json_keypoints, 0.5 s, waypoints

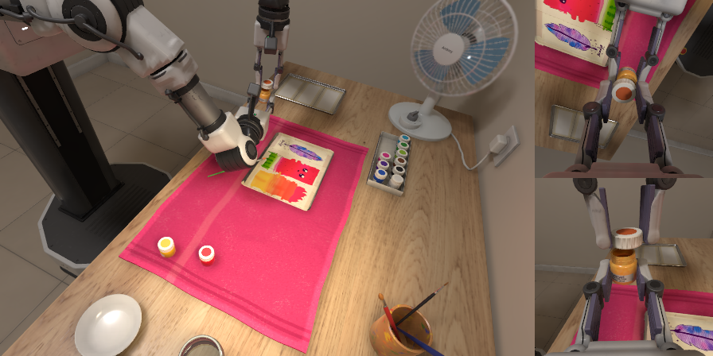R 580 157 900, -17 98 0, 98 17 0, 27. L 584 159 953, 1 0 -100, -94 -33 -1, 28. Camera 819 -437 1301, -22 64 -74, 91 41 9
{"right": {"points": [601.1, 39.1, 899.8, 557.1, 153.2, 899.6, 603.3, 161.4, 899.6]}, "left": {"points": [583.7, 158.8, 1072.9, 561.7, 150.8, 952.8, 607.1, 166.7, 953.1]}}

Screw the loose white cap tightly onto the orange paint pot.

{"right": {"points": [601.8, 38.9, 899.7, 562.4, 153.8, 899.5, 599.4, 160.4, 899.5]}, "left": {"points": [580.1, 159.5, 1071.9, 570.9, 156.2, 951.9, 589.8, 162.8, 951.9]}}
